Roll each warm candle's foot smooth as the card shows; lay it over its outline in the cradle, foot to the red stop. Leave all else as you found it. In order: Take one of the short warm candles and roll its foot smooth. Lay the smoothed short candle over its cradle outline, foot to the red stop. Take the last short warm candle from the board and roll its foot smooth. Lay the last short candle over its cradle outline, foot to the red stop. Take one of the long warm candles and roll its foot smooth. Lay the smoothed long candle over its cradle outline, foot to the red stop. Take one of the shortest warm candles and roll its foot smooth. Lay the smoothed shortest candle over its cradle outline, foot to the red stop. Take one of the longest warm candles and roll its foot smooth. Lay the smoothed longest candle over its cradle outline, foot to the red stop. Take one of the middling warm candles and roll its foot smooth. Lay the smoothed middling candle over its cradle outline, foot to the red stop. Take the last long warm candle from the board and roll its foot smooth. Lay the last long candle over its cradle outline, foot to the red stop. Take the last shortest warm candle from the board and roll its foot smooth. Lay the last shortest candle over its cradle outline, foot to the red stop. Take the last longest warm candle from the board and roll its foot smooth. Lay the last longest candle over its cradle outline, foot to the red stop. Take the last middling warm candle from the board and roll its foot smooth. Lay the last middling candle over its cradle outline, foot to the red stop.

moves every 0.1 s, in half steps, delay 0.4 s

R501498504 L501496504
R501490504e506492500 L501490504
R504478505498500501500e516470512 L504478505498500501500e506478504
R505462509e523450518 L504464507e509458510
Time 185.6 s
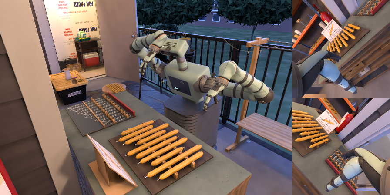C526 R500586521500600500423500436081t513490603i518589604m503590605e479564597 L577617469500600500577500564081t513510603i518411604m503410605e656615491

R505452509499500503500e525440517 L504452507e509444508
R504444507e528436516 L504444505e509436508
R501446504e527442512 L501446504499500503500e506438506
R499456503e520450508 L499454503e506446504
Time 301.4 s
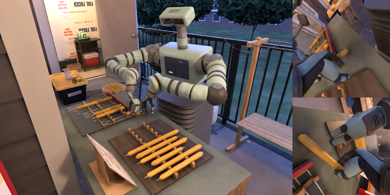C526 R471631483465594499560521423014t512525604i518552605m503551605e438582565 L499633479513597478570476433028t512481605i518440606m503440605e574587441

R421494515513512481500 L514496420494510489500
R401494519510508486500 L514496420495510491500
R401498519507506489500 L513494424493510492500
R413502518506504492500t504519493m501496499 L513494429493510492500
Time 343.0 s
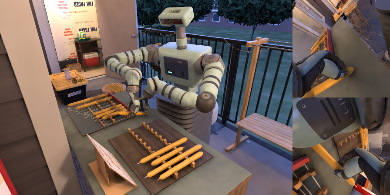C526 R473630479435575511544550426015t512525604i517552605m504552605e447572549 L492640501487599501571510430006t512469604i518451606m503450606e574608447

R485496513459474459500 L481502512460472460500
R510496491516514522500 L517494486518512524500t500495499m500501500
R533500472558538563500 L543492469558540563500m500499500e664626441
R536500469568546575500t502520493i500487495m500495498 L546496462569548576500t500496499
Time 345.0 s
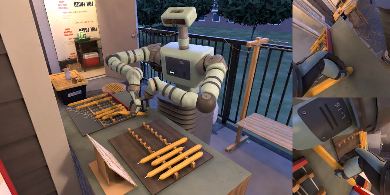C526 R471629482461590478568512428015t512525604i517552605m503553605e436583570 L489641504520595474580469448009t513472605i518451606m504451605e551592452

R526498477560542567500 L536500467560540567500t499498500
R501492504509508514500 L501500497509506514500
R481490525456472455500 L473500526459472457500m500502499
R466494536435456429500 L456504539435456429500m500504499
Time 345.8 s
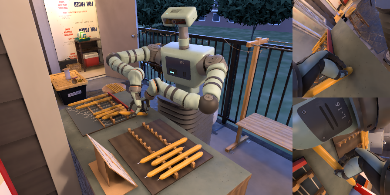C526 R470629482465590474570507429015t512525604i517552605m503553605e437582569 L488641504523593471580464451009t512472605i518451606m504451605e553593451

R531500473566546573500 L539498464565544571500
R506492498521516527500 L510500491521514527500
R483488520466478465500 L479500519466476467500
R467494534437458430500 L458504539438458432500t499500500m500504499
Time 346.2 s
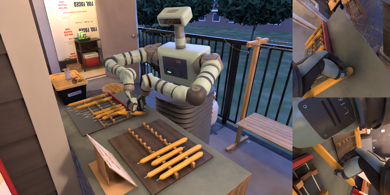C526 R472630480444583498555536425015t512525604i517552605m503553605e442576557 L491640502499599490576494435006t513469604i518451606m504450605e566601447

R468496531432454425500 L459506534434452425500
R490496509470482472500 L490498509474480471500e431454533
R517500486528520533500 L525488488531520532500m499500500e585566458
R532500475542526545500 L537484479544528545500t500497499m500499500
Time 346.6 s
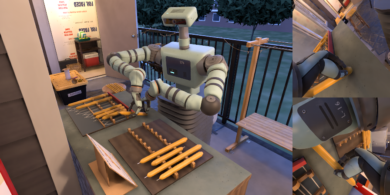C526 R472629481455588485564520426015t512525604i517552605m503553605e438581567 L490641503513597478579477443009t513472605i518451606m504450605e555594450

R522494484522514522500 L526484489521514525500
L502488512t501500500
R488498514 Lt500502500
hold
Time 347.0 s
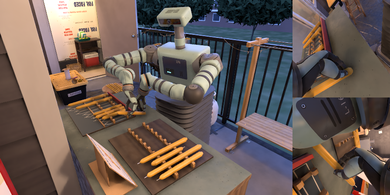C526 R472630480452587488562524425015t512525604i517552605m503553605e439580563 L490640503510598481579481441006t512469604i518451606m503451605e558596448

L503498501502500499500
hold
hold
hold
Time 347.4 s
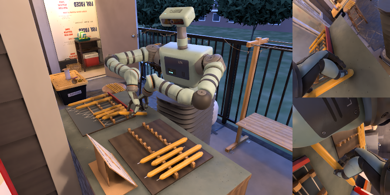C526 R471630482451586490560526425015t512525604i517552605m503553605e439579563 L490638505507598482578483440006t512470604i518451606m504451605e559597448

R501498502509506510500 L505494496509510510500
R502498499519512519500 L511494490519518519500
R509498495523516524500 L516500484523520524500
R512498492524516528500 L515506482525518526500
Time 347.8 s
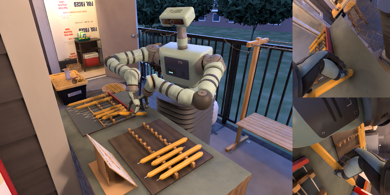C526 R472630481449586492560528425015t512525604i517552605m503553605e439579562 L491638504506599485577486438007t512470604i518451606m504451605e559597448

R510498492526516527500 L510510486526516527500
R506498498519512519500 L503512491518512522500
R496492508482490485500 L490508503482490485500
R485488519445466448500 L477500520447464448500m500501500
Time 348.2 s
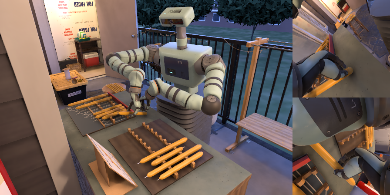C526 R472630480436576510546548425015t512525604i517552605m503553605e447572550 L492639501489599501569508428007t512470604i518451606m504451605e573606446

R474490530431454430500 L466502532431454430500i500501500m500501500
R474496525434456433500 L467506528434456433500t501494498i500505498m500502499e326384573
R492496507480490483500 L494498506482488483500t501492498m500502499e459476522
R515496487537526543500 L524490484539526544500
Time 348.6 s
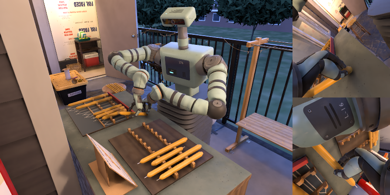C526 R473629480444583497555535424015t512525604i517552605m503553605e441576558 L492641501500599489574493434009t512471604i518451606m504449605e565601447

R536498469565542569500 L543494465567544571500
R533500472566544569500 L540500462567544571500
R507494496521516525500 L511502488521514525500
R483488520464478466500 L479502519464476466500
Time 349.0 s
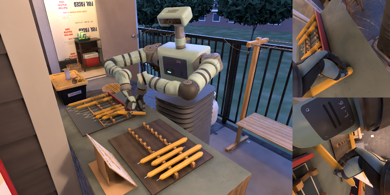C526 R470630482456588483565518426015t512525604i517552605m503553605e438581566 L488640504514596477578475442003t513469604i518455604m504450605e556595449

R467492536434458433500 L458504539436458432500
R469496533428452427500 L459508534430454428500
R490496509470480472500 L490500508470480472500e431456533
R515496487528520533500 L522492482530520534500e590570458
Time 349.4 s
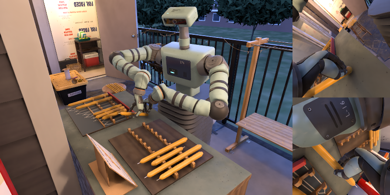C526 R473629480448585493558530424015t512525604i517552605m503553605e443575557 L491641501504599485576487436004t514469604i518455604m504449605e567602447

R536498469563540566500 L544492467566542567500
R534500470570546574500 L545500462572546573500
R510494492533524536500 L516502484533522536500
R487486519473484475500 L483500514474484477500
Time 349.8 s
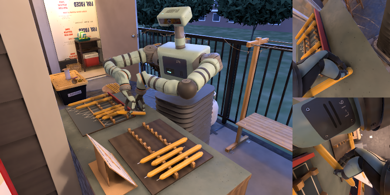C526 R469630483459589479567513427015t512525604i517552605m503553605e437583568 L488641504517595475578471444003t514469604i518456604m504450605e554593450

R471492535437460436500 L462502538440460438500
R467496534427452425500 L457508537430452426500
R483496514460474460500 L481502512460474460500
R511496490518514524500 L517494486518512524500
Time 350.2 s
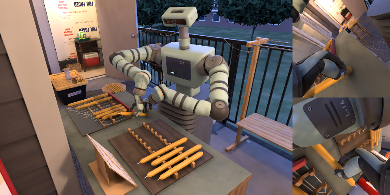C526 R473629480445584496557533424015t512525604i517552605m503553605e444574555 L492641501501599488575491434004t514469604i518455604m504449605e569603446

R535500472560538561500t501520493m500495499 L541492470560540562500e664624441
R536500469570546572500 L546498462572548573500e689644468
R515496489543530547500 L522500476543528547500e614584495
R490490514486492490500 L488500508486490490500e467478502
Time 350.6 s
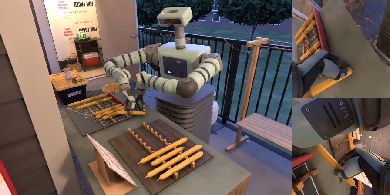C526 R470630482455588484564519426015t512525604i517552605m503553605e436584570 L489641504513597478577477441003t514468604i518456604m504450605e552591451

R474492531444464443500 L465502534445464442500e354402518
R467496534430452426500 L458506539430454426500
R479496519448466450500e464572617 L475504521448466450500
R504496494505506509500 L510496491506504511500
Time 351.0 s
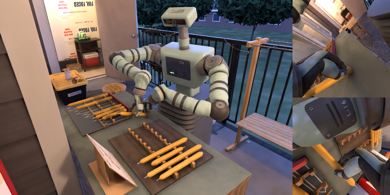C526 R473629479443582499554537424015t511525604i517552605m503553606e445574553 L492641500498600491574495433004t514468604i518455604m504449605e571605446

R528498476554534556500 L535492472556536557500
R538500467570546572500 L546496462572546571500
R522498482552536557500 L529500472552534557500
R495490510498500501500 L495500504497498503500
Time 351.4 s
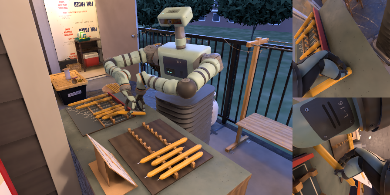C526 R470630482458589481566515426015t511525604i517552605m503553606e436584572 L488641504516596476578473443003t514468604i518456604m504450605e550590452

R476490529450468449500 L470502531450468451500
R466494536430454428500 L458506539432454427500
R474496523440462439500 L468506525442460439500
R500498500494498496500 L501496497495496497500e493500504
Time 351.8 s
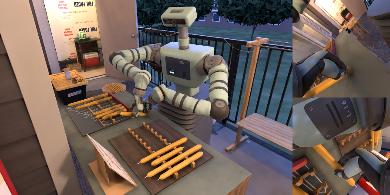C526 R474630478436576508546547425015t511525604i517552605m503553606e446572552 L494640499489599499570507429003t514467603i518455604m504448606e572605446

R525500479548530550500 L532490475548532552500
R538500467569544570500 L546494462570546572500
R526498477561540564500 L536500467561540564500
R499490504509508514500 L501500497509506514500
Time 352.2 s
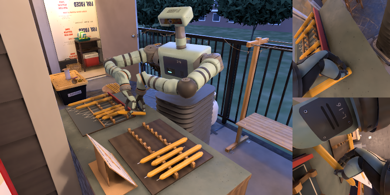C526 R469630483467590471570503429015t511525604i517552605m503553606e435586573 L487641505525592469578462450004t514469604i518456604m504450605e548588453

R479488526457474457500 L473500526457472457500
R466494536433456429500 L458504539435456431500
R471498528434456433500 L464506531434454433500
R496496506481488485500 L495500504482488485500e460478519
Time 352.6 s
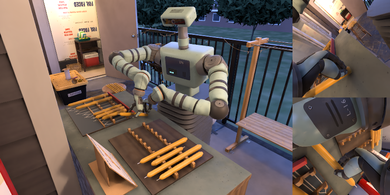C526 R474629479439579505550543425015t511525604i517552605m503553606e447572550 L493641500493600495572502430003t514468603i518455604m504449605e573606446

R520498483539526542500 L527490479541526543500
R536500467566544569500 L546494462569544570500
R529498474567546571500 L540498462567544571500
R506494498523516524500 L510498492521514525500
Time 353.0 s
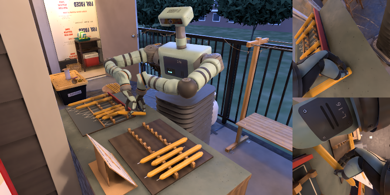C526 R469630483468590469571501430015t511525604i517552605m503553606e435587575 L487641505527591467578459452004t514469604i518456604m504451605e547587453

R486492521467478464500t503519493m500494497 L481496525468478466500
R474494531458472455500 L470492537461474456500
R481498519479488480500 L483486526481486479500
L506486506496496495500t499504501i500495501m500501500
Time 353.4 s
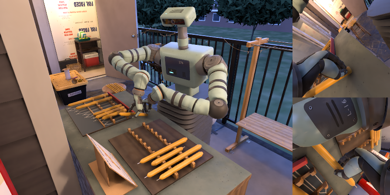C526 R474630478437577508547546425015t511525604i517552605m503553606e448571549 L494641499490600498571505429002t514467603i518455604m504449605e575606446

Li500496502
R513496494
Lt500502501
R494498508499500498500
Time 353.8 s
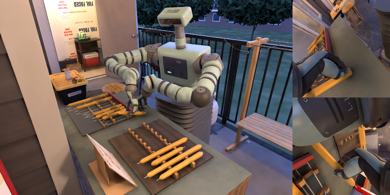C526 R471630481450586490560527425015t512525604i517552605m503553606e439579562 L490639504507598483576483437003t513467603i518453604m504451605e559594447

hold
hold
R504496499 L501498502
L499498503
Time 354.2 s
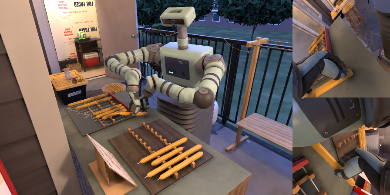C526 R472630481450586491560527425015t512525604i517552605m503553605e439579562 L491639503507598484576484437007t513470604i518451606m504451605e559594447

hold
hold
L510488497t500501500i500499500m500499501
L518480486t500506500i500493500m500493501
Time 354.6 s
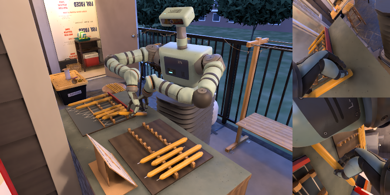C526 R472630481450586491560527425015t512525604i517552605m503553605e439579562 L490639504507598484576484437007t513470605i518451606m504451605e559594448

R503494501 L526476469499502498500t500510500i500489500m500489500e532490483
L531474454499504496500t500509500
R499494503503502495500t501519494 L529480440499504496500
R492494507506504486500 L523488429496506495500
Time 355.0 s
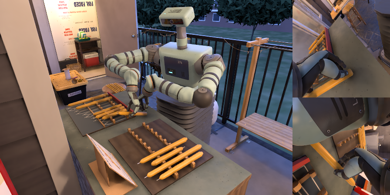C526 R472630481450586491560527425015t512525604i517552605m503553605e439579562 L492637502507598484576484437010t513472605i518450606m504449606e561593446

R486492509511506475500 L522494424496508493500
R478490511515510468500 L522496424495508491500
R473490515515512463500 L520496424493508492500
R470490518515510463500 L520496424494508494500
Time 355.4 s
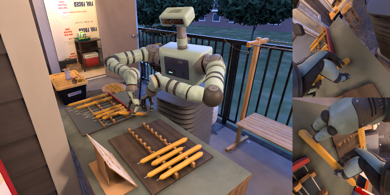C526 R471630481455589493561525425015t511525604i517552605m503553605e439579563 L498633489509598482573481435027t513480605i518440606m504440605e571589442

R452492528514508470500 L522496424496508493500
R434494542512508477500 L522496424496508493500
R415496557508506485500 L520496424494508494500
R402498567503502491500 L520494424493508492500
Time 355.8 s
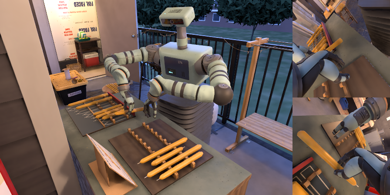C526 R465628485482598508561518422015t511525604i517552605m503553605e437579568 L503633469514596477567474431028t513481605i518440606m504440605e579586440

R395498572504502492500 L522494424495506491500
R395498572504502494500 L522496424496506493500
R402498567504502494500 L522496424494508494500
R412500560503502495500 L522496424494508494500
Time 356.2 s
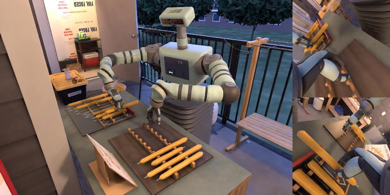C526 R445628498494599513560514421015t511525604i517552605m503553605e433581580 L508632451518595473561468427028t513481605i518440606m504440605e584584439

R426502551 L520496426494508494500
R440504543502500499500 L520496432494508494500
R459502530e499496498 L515496449496506495500
R475500519502500499500 L510496467497502497500
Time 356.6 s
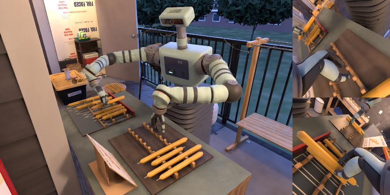C526 R426629511499599515559513420015t511525604i517552605m503553605e432581591 L512632436520593470556464425028t513481605i518440606m504440605e586583439

R489498510 L507496483
hold
hold
hold
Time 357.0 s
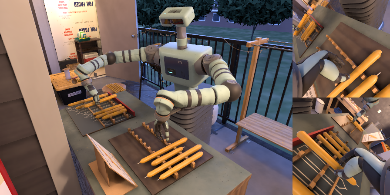C526 R415630518500599516559513421015t511525604i517552605m503553605e432581593 L515632424522592467551460424028t513481605i518440606m504440605e585582439

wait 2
R504496501 L504496501
L506496498
hold
L503498501
hold
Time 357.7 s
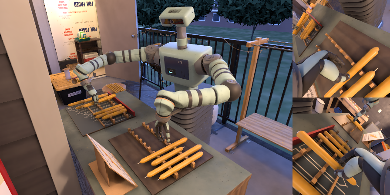C526 R415630518500599516559513421015t511525604i517552605m503553605e432581593 L515632423523591466551459424028t513481605i518440606m504440605e585582439

hold
R503502501501502502500t503519493i500487495 L504504499
R503512501499502503500 L507516496
R503522501497504503500 L510526492
R504532499497506505500 L510528491
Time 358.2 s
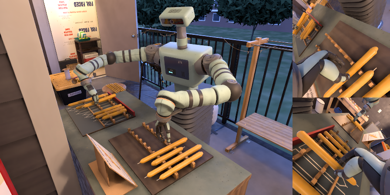C526 R415630518500599516559513421015t511525604i517552605m503553605e432581593 L516632422523591466551459424028t513481605i518440606m504440605e585582439

R504532499497504505500 L508524491
R503522501 L507516496
R501514504 L506506498
R501506502500502500500
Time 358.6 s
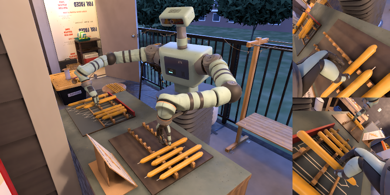C526 R415634518498599515557514419015t511525604i518552605m503553605e432584595 L517636421523591466551459424028t513481605i518440606m504440605e586585439

R503502501
hold
hold
Rt502514496i500491497m501496499 L501498502t500496500i500505500m500503500
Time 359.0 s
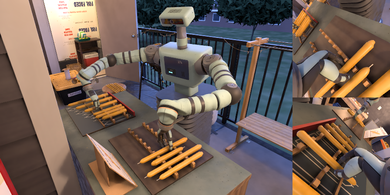C526 R415640518497599514555514418015t511525604i518552605m503553605e432586595 L518640420523591466551459424028t513481605i518440606m504440605e586587439

R503496501t501504499i500497499m500499500 Lt500494500i500506500m500509500
Rt500499500i500501500m500501500 L503498503i500507500m500505500
R503494501t500499500i500502500m500501500 Lt500495500i500506500m500505500
R503490501t500499500i500502500m500502500 Lt500497499i500503499m500501499
R502482499t500498500i500502500m500503500 Lt501489496i499507497m500503498
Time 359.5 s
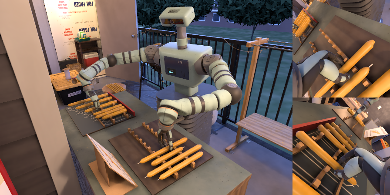C526 R415640518496599514555514418015t511524604i518552605m503553605e432586595 L518640420523591466551459424024t513479605i518443606m504442605e586587439

R501472497t500496500i500505500m500505500 L503496503t502482493i499511495m500505497
R503466497t501497500 Lt502480493i499513495m500506498
R512462492499498503500 L503490503t502482494
R525462486497498505500i500502500 L501480502m500506498
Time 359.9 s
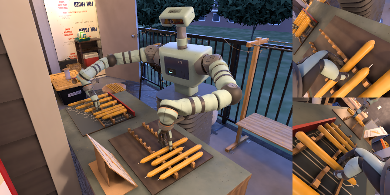C526 R416638518497599515555514418020t511522604i518554605m503555606e432585595 L518640420523591466551459424017t513476604i518447605m504446605e586587439

R543462476497496509500 L501468502
R557464467496494514500 L498460507501500502500
R565466460494492514500m501500500 L488462527502500508500
R571468458494492514500 L474468548502498514500
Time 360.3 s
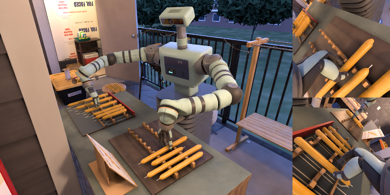C526 R418631515495599514555514418027t512519604i518559605m503559606e432582595 L518638420522591466551459424015t513475604i517447605m503447605e587586439

R573468459495492516500e502478468 L460474572504496520500
R571468458495492516500 L449482590506494525500
R567470455493492517500 L444486598507494529500
R568474451493492517500 L442486601508494531500
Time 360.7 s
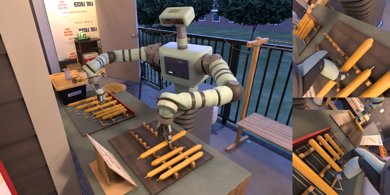C526 R431624506483598510558518421028t512519604i518560605m504559606e432578592 L514631426517593467554463424015t513475604i517447605m503447605e588583439

R566474449495492516500 L441486603508494531500
R566476449494492514500 L442488601508494531500
R564478450494492514500 L444488598507494529500
R559484456494494514500 L447492595506494525500
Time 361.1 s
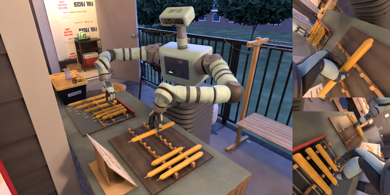C526 R444618497471595505560522423028t512519604i518560605m504559606e433573582 L503628444502596471562476425015t513475604i517447605m503447605e587586439

R554494466495496510500 L452498585505496522500
R549504476 L457502575504498518500
R544512481498498501500 L461506567502498514500
R539514483 L465508562503498510500
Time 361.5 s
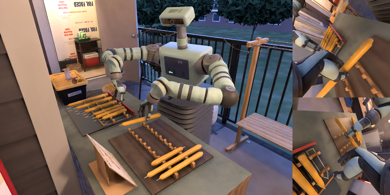C526 R458614485459591499561527426028t512519604i518560605m504559606e437570569 L490626465483595476569494428015t513475604i517447605m503447605e580592441

R530510488 L475504546502500508500
R519504494500500500500 L485500530502500506500t501482494
R510500499 L495500516
R504498501
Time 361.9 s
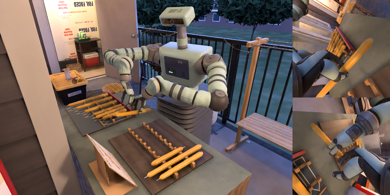C526 R468616479456590497562527426028t512519604i518560605m504559606e440571561 L480628481472593477571504429015t513475604i517447605m503447605e571598444

hold
hold
hold
hold
